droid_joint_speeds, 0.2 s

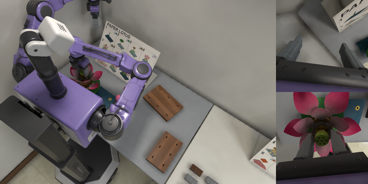R joints 95 -1 102 107 -39 -123 -31, 276 110 207, 0 1 -100, 5 -100 -1, 42. L joints 136 11 12 60 11 -93 159, 620 276 258, 0 0 -100, -80 -59 0, 94. Torso joints 647. Base. Camera -150 -451 1085, 48 23 -85, 53 -85 7

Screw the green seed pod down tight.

[-0.38, -0.12, 0.24, -0.04, 0.15, -0.64, -1.42, 0.55, 0.00, 0.00, 0.00, -0.01, 0.01, -0.02, 0.00, 0.00, -0.004, 0.000, 0.000, 0.00]
